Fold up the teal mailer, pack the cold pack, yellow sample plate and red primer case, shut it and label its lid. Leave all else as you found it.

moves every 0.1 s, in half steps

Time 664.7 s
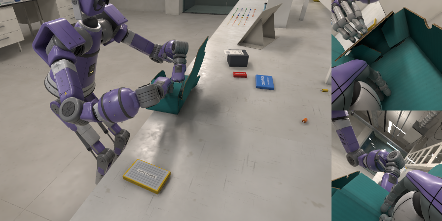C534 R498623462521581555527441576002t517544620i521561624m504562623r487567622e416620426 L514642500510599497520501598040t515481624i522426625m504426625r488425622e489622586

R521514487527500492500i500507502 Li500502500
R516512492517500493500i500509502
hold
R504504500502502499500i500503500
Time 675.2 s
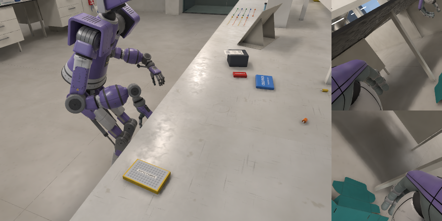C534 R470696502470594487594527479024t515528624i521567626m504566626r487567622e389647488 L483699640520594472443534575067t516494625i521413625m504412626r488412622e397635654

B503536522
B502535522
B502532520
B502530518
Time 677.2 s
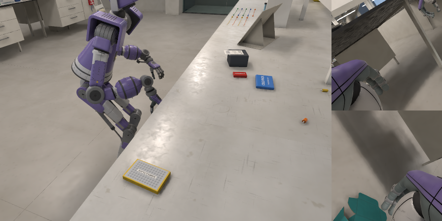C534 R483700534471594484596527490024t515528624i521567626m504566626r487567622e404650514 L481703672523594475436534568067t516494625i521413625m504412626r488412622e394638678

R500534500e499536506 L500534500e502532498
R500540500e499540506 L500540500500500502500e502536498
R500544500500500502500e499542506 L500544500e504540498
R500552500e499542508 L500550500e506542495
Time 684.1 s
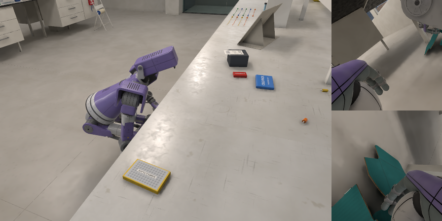C534 R490826522444573462579535450024t515528624i521567626m504566626r487567622e432753530 L482798672523594474436534568067t516494625i521413625m504412626r488412622e404727669

R479516494502498500500
R477518494
R477516494
R479516494
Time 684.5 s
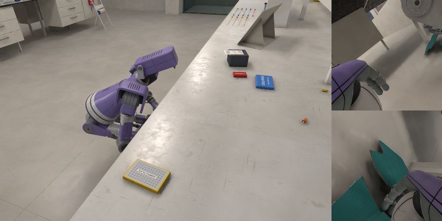C534 R486830521444574462580535451024t515528624i521567626m504566626r487567622e429752529 L482798672523594474436534568067t516494625i521413625m504412626r488412622e404727669

R479516494500500502500
R479516494
R481516496
R488510497
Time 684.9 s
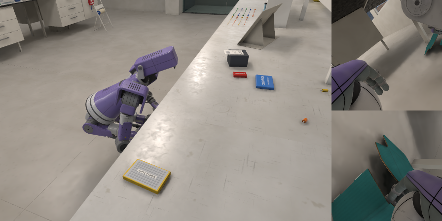C534 R481833520443573462579536451024t515528624i521567626m504566626r487567622e427752529 L482798672523594474436534568067t516494625i521413625m504412626r488412622e404727669

hold
hold
hold
R500500498502500502500t500505500i500494500m500494500r500494500
R502502498502502504500
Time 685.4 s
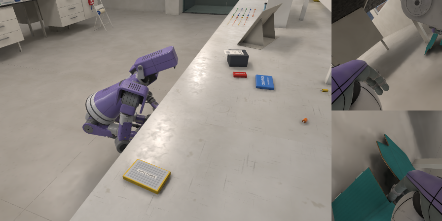C534 R481833520443573463579537451019t515530624i521564626m504564626r487564622e426751529 L482798672523594474436534568067t516494625i521413625m504412626r488412622e404727669

R504502498500504504500i500493499m500494499r500494500
R502502498500504504500t500504500i500493499m500494499r500494500
R502502498502504504500t500504500i500494500m500494500r500494500
R502502498503504506500t500504500r500494500
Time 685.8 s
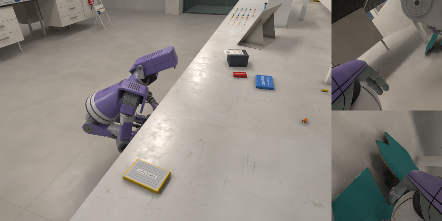C534 R482834519439572465576540449006t515535624i521556626m504556625r487557622e428752529 L482798672523594475436534568067t516494625i521413625m504412626r488412622e404727669

R502502498t500504500i500495500m500495500r500494499
R502502498500502504500t500504500i500495500m500495500r500495499
Rt500505500
Rt501508497i500496498m501498499r501498499
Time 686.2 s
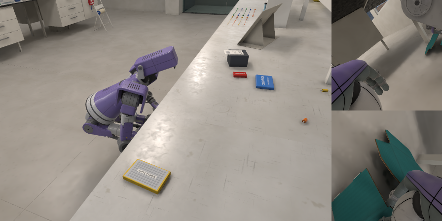C534 R482834519437570466575542449000t515537625i521552626m504552626r487553622e430752529 L482798672523594475436534568067t516494625i521413625m504412626r488412622e404727669

Rt503525489i499487493m501494496r501496498
Rt505538478i498479488m501490493r502494497
Rt506540476i498477487m501488493r501493497
Ri498476487m501487493
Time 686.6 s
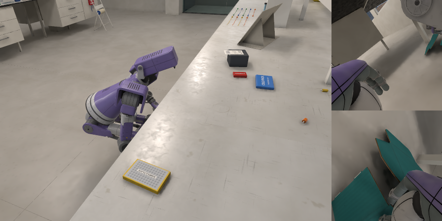C534 R482834519437570466575542449000t516540623i521552625m505552625r488552621e430752529 L482798672523594474436534568067t516494625i521413625m504412626r488412622e404727669

Rt505538477r501494497
hold
hold
R500488500
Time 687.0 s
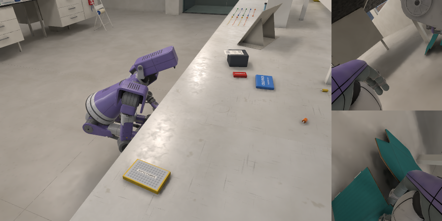C534 R482834519437570466575542449000t516541623i521552625m507552625r488552621e430752529 L482798672523594475436534568067t516494625i521413625m504412626r488412622e404727669

R500474500
R500466500
R500466500
R498458500
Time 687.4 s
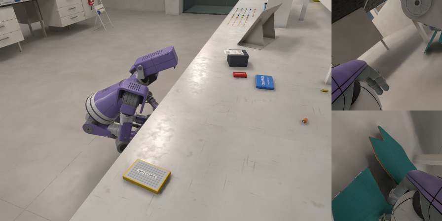C534 R482826519437570466575542449000t516541623i521552625m507552625r488552621e428752528 L482798672523594474436534568067t516494625i521413625m504412626r488412622e404727669

R498450500
R498444500e486494485
R498442500t505537478m498486492e490494485
R498442500
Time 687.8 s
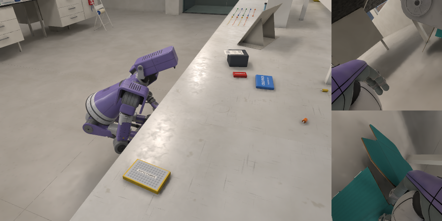C534 R481814519438571466575542449000t516541623i521552625m507552625r488552621e424750525 L482798672523594474436534568067t516494625i521413625m504412626r488412622e404727669

R498444500
R498444500
R498442500
R498442500
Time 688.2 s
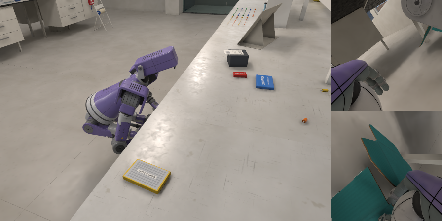C534 R481802519438571467575542449000t516541623i521552625m507552625r488552621e422749524 L482798672523594474436534568067t516494625i521413625m504412626r488412622e404727669

R498448502
R498466500m498485491
hold
R500500500
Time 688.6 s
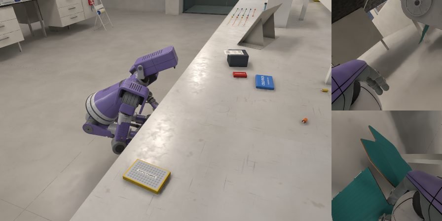C534 R480796519437570466575542449000t516541623i521552625m503552625r488552621e422749523 L482798672523594475436534568067t516494625i521413625m504412626r488412622e404727669

Rm501487493
R500500500
R496496496507502491500
R491492493514504482500
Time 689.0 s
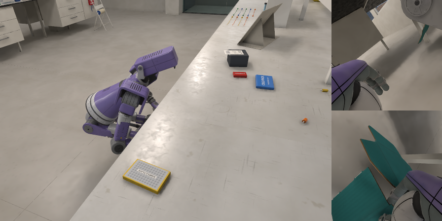C534 R480796519440574470576541450000t516541623i521552625m503552625r488552621e420748523 L482798672523594474436534568067t516494625i521413625m504412626r488412622e404727669

R487490491518506478500
R487492493518506478500
R487492491518506478500e448468486
R489490491516506478500e452466483
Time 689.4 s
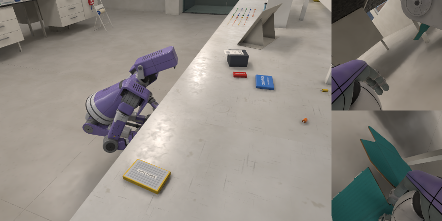C534 R478795518452586483580535451000t516541623i521552625m503552625r488552621e410742521 L482798672523594474436534568067t516494625i521413625m504412626r488412622e404727669

R493492495510504485500e469476489
Re488492499
hold
hold
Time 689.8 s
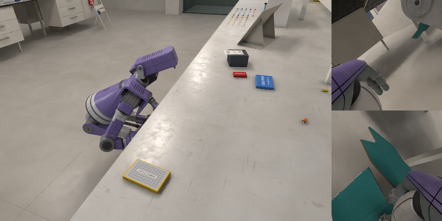C534 R477794518455589487581533452000t516541623i521552625m503552625r488552621e405739519 L482798672523594474436534568067t516494625i521413625m504412626r488412622e404727669

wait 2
R500498500 L500498500
R500492500e499498506 L498492500e498494498
R500484500e497494512 L498486500e498488498
R500478500e497488512 L500478500e496484500
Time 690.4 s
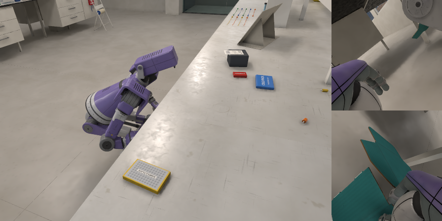C534 R477793517455588487581534452000t516541623i521552625m503552625r488552621e405739521 L481797672523594475435534568067t516494625i521413625m504412626r488412622e403726669

R500472500e497484510 L500472500e496480500
R500464500e499480510 L500466500e494474501
R500458500e499476510 L500458500e492468503
R500450500t505536479m502487492e499472510 L500450500e490464503
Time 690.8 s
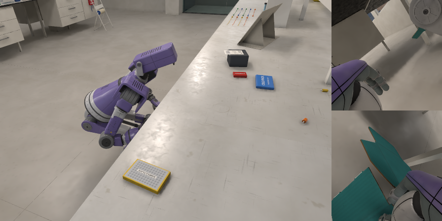C534 R477785517455589487581533452000t516541623i521552625m503552625r488552621e405735523 L481789672523594475435534568067t516494625i521413625m504412626r488412622e402720669

R500446500e501470510 L500448500e490462503
R502448500e501468508 L502450500e492460503
R502452500e501466508 L502454500500500498500e494462505
R502456500e499464506 L502456500e494462503
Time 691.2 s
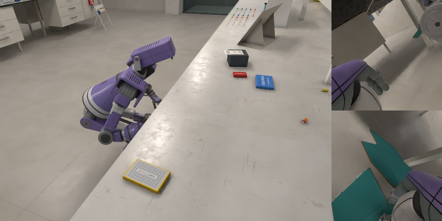C534 R477774517455589487581533452000t516541623i521552625m501551625r488551621e405728524 L482779672523594475436535568067t516494625i521413625m504412626r488412622e400712670

R500454500e499462506 L500454500e494460503
R500456500e499462506 L500456500e496462502
R500454500498500498500e499460506 L500456500e496460504
R500458500e499460506 L500458500e496462504
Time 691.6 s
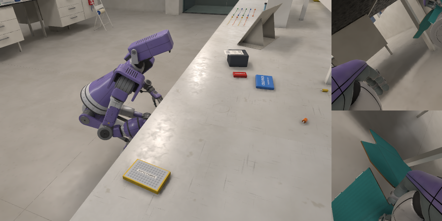C534 R478764517456589486581533452000t516541623i521552625m501551625r488551621e405720526 L482769672524594474436535568067t516494625i521413625m504412626r488412622e399704671

R500458500e499462506 L500458500e496462502
R502458500t504536479i498475486r500496498e501462506 L502460500e498464502
R502456500e501460506 L502456500e496460504
R500458500e501460506 L500458500e496462504
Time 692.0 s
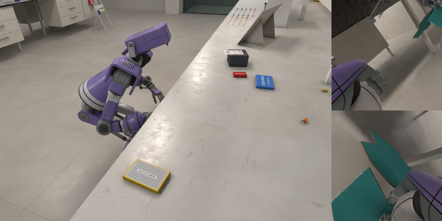C534 R478755517456589486581533451000t516541623i521552625m501551625r487551621e405711527 L482760672524594474436535568067t516494625i521413625m504412626r488412622e399696671

R500458500e499460506 L500460500e496462502
R500460500e499460506 L500460500e498462502
R500458500e500462504 L500458500e496462502
R500460500e500462504 L500460500e498464502
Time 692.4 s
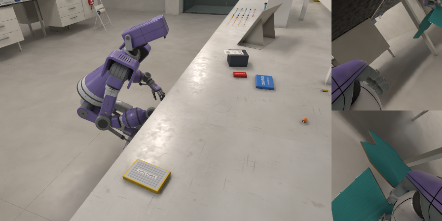C534 R478747517456589486581533452000t516541623i521552625m501551625r487551621e405703528 L482751672524594475436535568067t516494625i521413625m504412626r488412622e398687672

R502458500t503536479m504486491e500462504 L500458500e498462504
R500458500e500462504 L500460500e498462504
R500458500e500462504 L500460500e496462502
R500460500e501462506 L500460500e498464502
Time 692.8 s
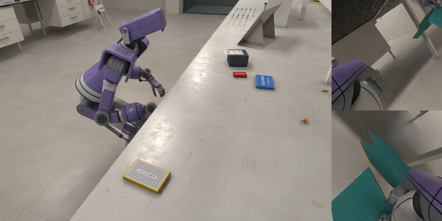C534 R478738517456589486581533452000t516541623i521552625m503551625r487551621e405695529 L482742672524594474436535568067t516494625i521413625m504412626r488412622e397679672

R500462500e501462506 L500462500e498464502
R500460500e500462504 L500462500e498462502
R500460500e500464504 L500460500e496464502
R500460500e500464504 L500460500e496464502
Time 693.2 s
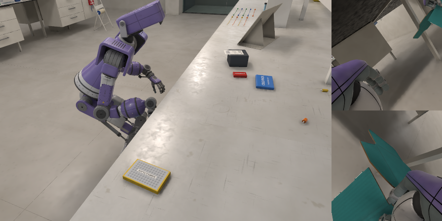C534 R478729517456589486581533452000t516541623i521552625m503551625r487552621e405687530 L482733672524594475436535568067t516494625i521413625m504412626r488412622e397671673

R500458500e500464504 L500458500e496464502
R500460500e502464504 L500462500e498464502
R500460500e502464504 L500460500e498464502
R500460500e502464504 L500460500e498464502
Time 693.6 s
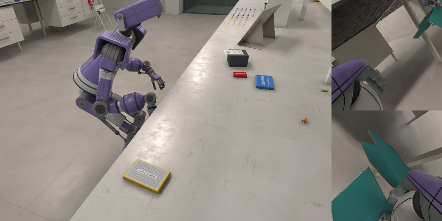C534 R478721517456589486581533452000t516541623i521552625m503551625r487552621e405679531 L482725672524594474436535568067t516494625i521413625m504412626r488412622e396664673

R500458500e502464504 L500458500e498462502
R500458500e502464504 L500460500e496462502
R500458500e502464504 L500458500e498462502
R500460500e501464506 L500460500e498464502
